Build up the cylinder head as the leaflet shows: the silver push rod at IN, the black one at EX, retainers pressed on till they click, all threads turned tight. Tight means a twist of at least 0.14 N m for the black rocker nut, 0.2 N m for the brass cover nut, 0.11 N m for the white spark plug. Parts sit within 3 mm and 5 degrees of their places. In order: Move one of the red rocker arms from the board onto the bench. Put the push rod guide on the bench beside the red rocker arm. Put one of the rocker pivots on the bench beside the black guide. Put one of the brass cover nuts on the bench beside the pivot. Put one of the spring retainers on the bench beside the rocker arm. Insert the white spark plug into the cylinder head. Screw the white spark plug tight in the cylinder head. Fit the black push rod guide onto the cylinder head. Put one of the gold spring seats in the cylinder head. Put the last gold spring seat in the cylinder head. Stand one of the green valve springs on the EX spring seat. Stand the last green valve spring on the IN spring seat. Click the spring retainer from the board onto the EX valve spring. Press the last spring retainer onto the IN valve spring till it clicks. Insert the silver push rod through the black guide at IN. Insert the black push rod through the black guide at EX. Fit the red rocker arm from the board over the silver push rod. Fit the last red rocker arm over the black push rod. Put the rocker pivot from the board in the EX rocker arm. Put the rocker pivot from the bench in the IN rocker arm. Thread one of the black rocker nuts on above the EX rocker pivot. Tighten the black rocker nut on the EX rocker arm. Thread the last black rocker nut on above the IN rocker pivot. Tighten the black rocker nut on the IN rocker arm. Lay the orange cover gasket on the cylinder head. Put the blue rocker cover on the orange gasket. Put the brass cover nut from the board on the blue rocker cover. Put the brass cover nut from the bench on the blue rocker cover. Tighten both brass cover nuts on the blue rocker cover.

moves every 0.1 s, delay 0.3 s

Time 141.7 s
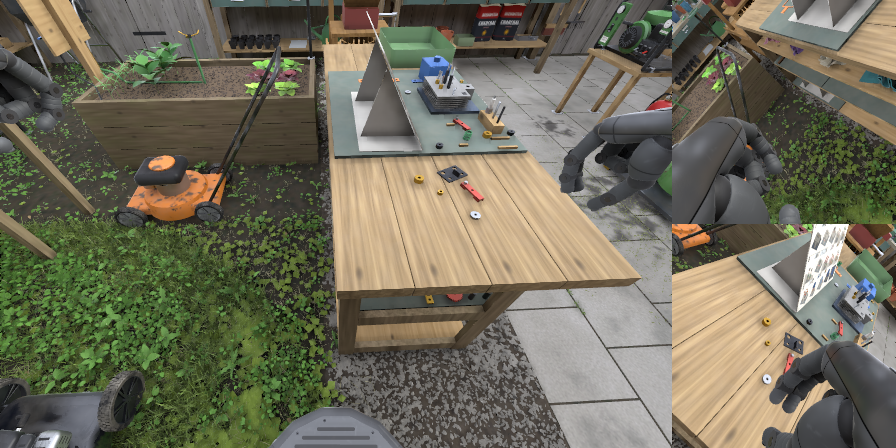C549 R582562318500600500474500597020t515530624i524564625m507564625r490540566l479539559e636547242 L415542315500600500474500403017t517476606i517430608m506456574r490460566l478461559e364541248 E500545

B500492500
B500485500
B500478500
B500471500
B500465500
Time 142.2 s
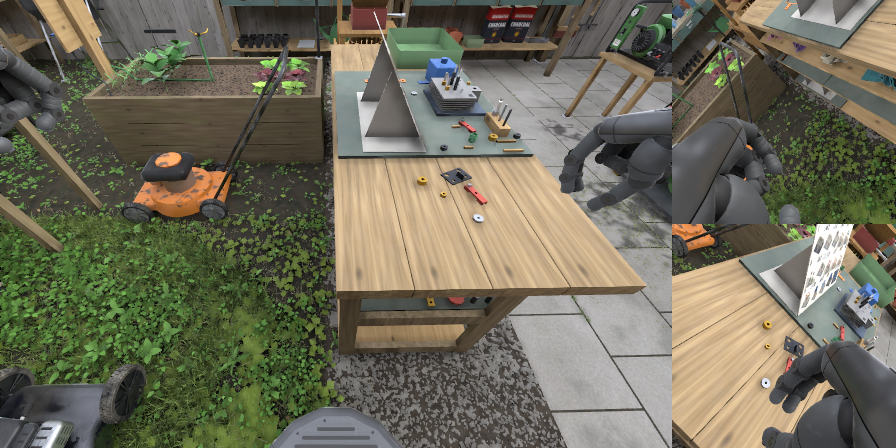C549 R582562318500600500474500597020t515530624i524564625m507564625r490540566l479539559e638547241 L416543315500600500474500403017t517476606i517430608m506456574r490460566l478461559e366541249 E500545

B500460500
B500455500
B500451500
B500446500
B500443500
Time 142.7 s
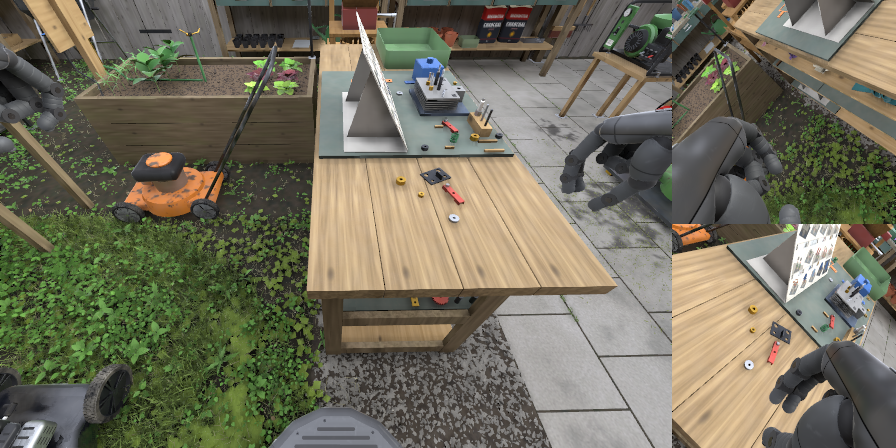C549 R583562318500600500474500597020t515530624i524564625m507564625r490540566l479539559e639547241 L416542315500600500474500403017t517476606i517430608m506456574r490460566l478461559e367541249 E500545

B500439500
B500437500
B500434500
B500432500
B500432500
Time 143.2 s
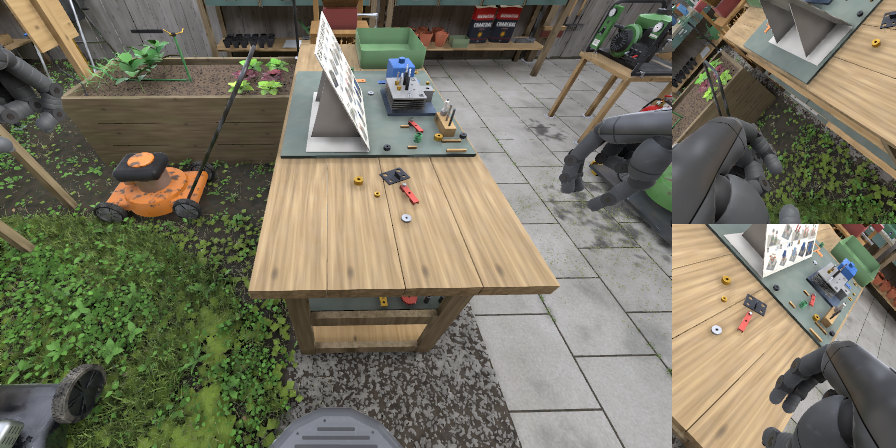C549 R582562318500600500474500597020t515530624i524564625m507564625r490540566l479539559e636547241 L416542315500600500474500403017t517476606i517430608m506456574r490460566l478461559e365541249 E500545

B500432500
B500432501
B500435501
B500435500
B500437500
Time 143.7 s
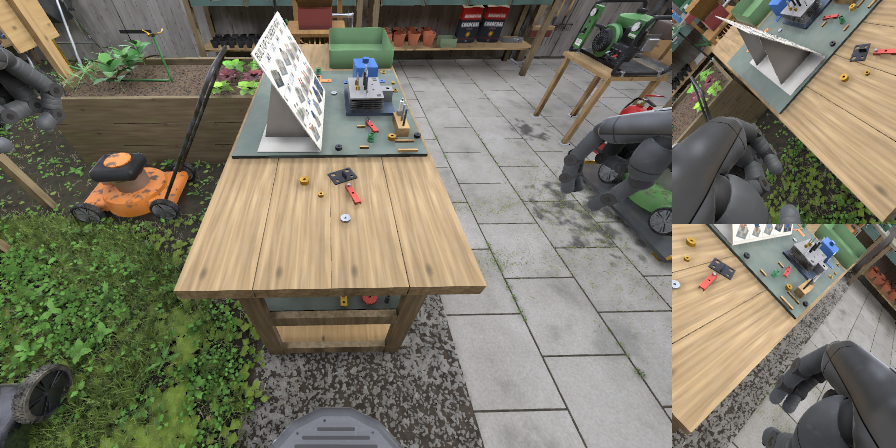C549 R582562318500600500474500597020t515530624i524564625m507564625r490540566l479539559e639547241 L415542315500600500474500403017t517476606i517430608m506456574r490460566l478461559e368541248 E500545

B500441500
B500444500
B500448500
B500453500
B500457500
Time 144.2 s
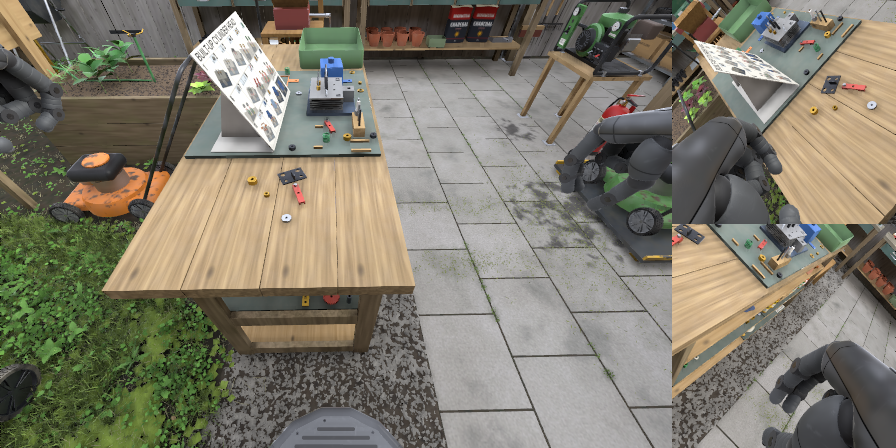C549 R582562318500600500474500597020t515530624i524564625m507564625r490540566l479539559e635547241 L415542315500600500474500403017t517476606i517430608m506456574r490460566l478461559e364541248 E500545

B500462500
B500468500
B500475500
B500481500
B500487500
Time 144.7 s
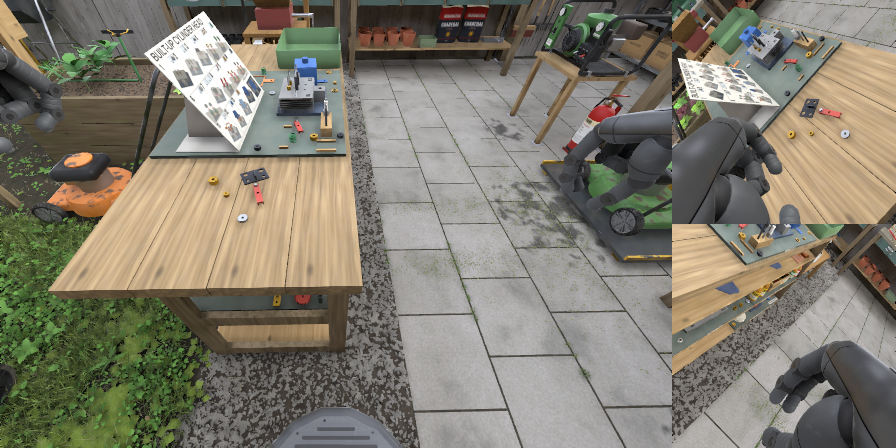C549 R582562318500600500474500597020t515530624i524564625m507564625r490540566l479539559e636547241 L415542315500600500474500403017t517476606i517430608m506456574r490460566l478461559e364541248 E500545

B500493500
B500497502
B500497507
B500492514
B500487521
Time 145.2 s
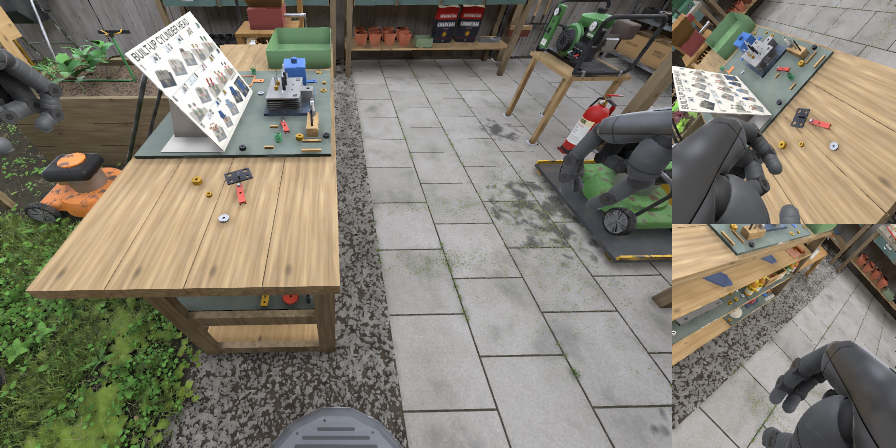C549 R582562318500600500474500596020t515530624i524564625m507564625r490540566l479539559e635547242 L415542315500600500475500403017t517476606i517430608m506456574r490460566l478461559e364541248 E500545

B500482527
B501478534
B501475540
B501472546
B502468551
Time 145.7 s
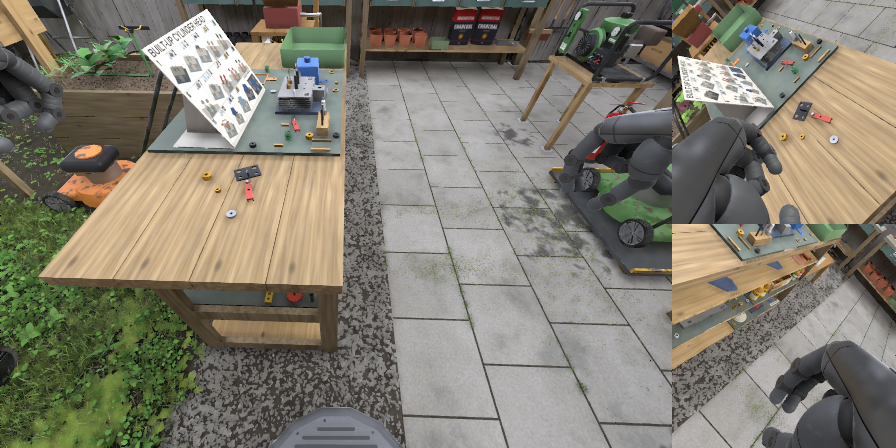C549 R583562318500600500474500597020t515530624i524564625m507564625r490540566l479539559e638547243 L416543316500600500474500403017t517476606i517430608m506456574r490460566l478461559e366541247 E500545

B502464557
B502461563
B502459567
B503456571
B503455573
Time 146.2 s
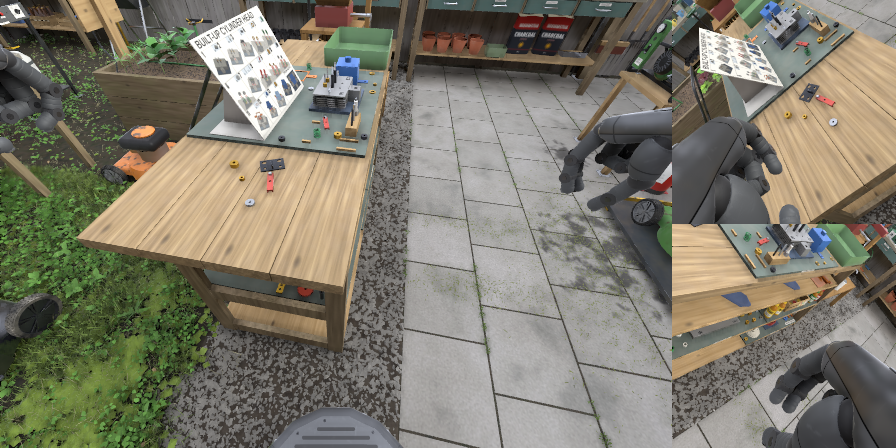C549 R582562318500600500474500597020t515530624i524564625m507564625r490540566l479539559e638547245 L416543315500600500474500403017t517476606i517430608m506456574r490460566l478461559e366541245 E500545

B504452577
B504451580
B504449583
B504449583
B504448584
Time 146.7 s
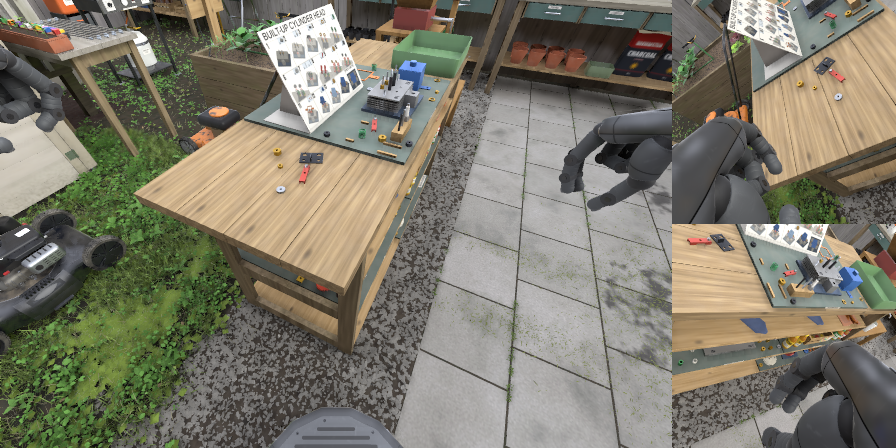C549 R582562318500600500474500597020t515530624i524564625m507564625r490540566l479539559e636547242 L415542316500600500474500403017t517476606i517430608m506456574r490460566l478461559e365541249 E500545

B504448585
B504447585
B504448583
B504449581
B504450580
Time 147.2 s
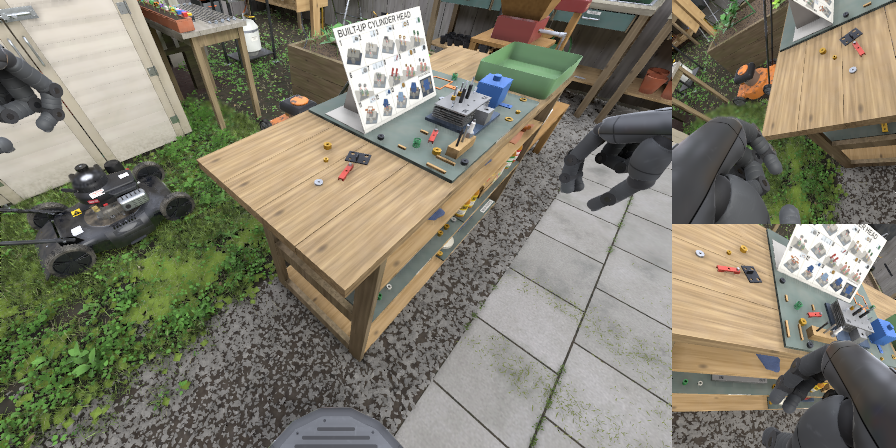C549 R582562318500600500474500597020t515530624i524564625m507564625r490540566l479539559e638547246 L415542316500600500474500403017t517476606i517430608m506456574r490460566l478461559e367541245 E500545

B503453577
B503454575
B503456571
B503459567
B503461563
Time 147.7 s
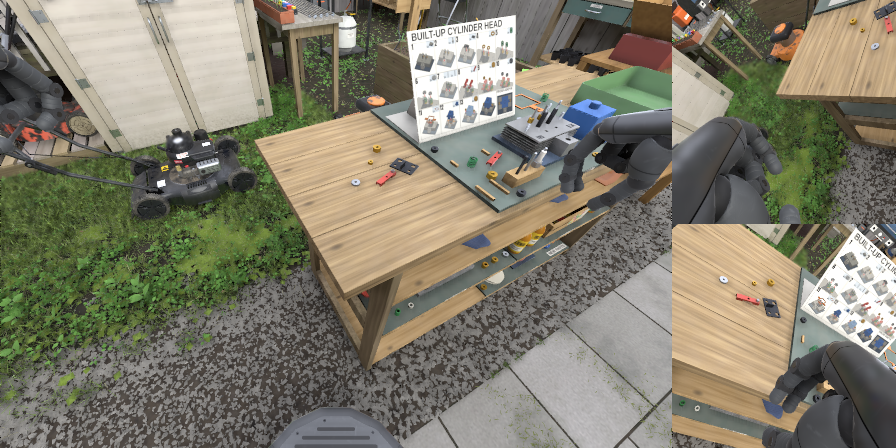C549 R582562318500600500474500597020t515530624i524564625m507564625r490540566l479539559e638547245 L415542316500600500474500403017t517476606i517430608m506456574r490460566l478461559e366541245 E500545

B502464559
B501468552
B501471547
B501474541
B501478535
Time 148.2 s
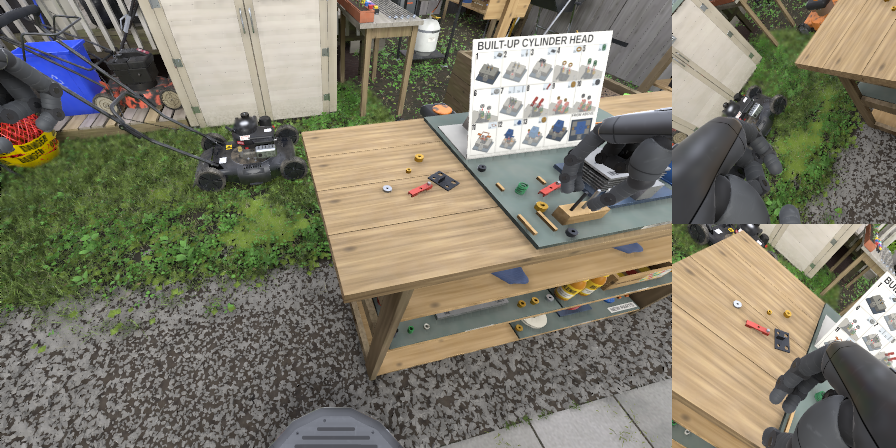C549 R582562318500600500474500597020t515530624i524564625m507564625r490540566l479539559e637547244 L415542315500600500474500403017t517476606i517430608m506456574r490460566l478461559e365541246 E500545

B501482529
B500487521
B500491515
B500495509
B500497503
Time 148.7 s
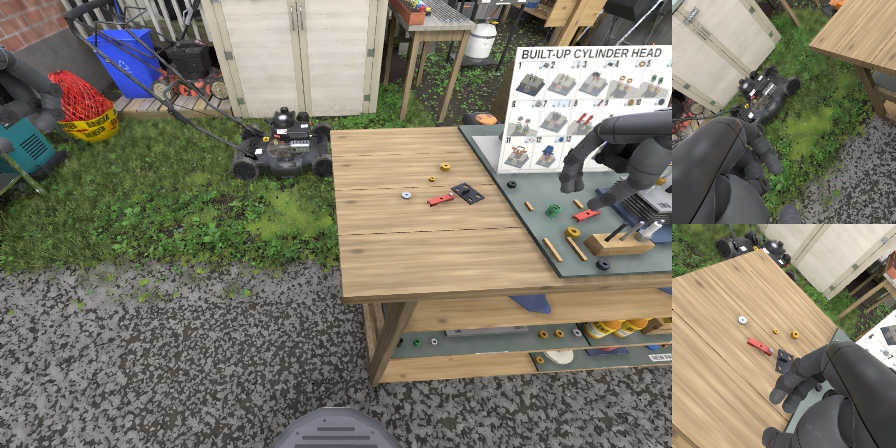C549 R582562318500600500474500597020t515530624i524564625m507564625r490540566l479539559e636547242 L415542315500600500474500403017t517476606i517430608m506456574r490460566l478461559e364541248 E500545

B500495500
B500490499
B500483500
B500476500
B500470500
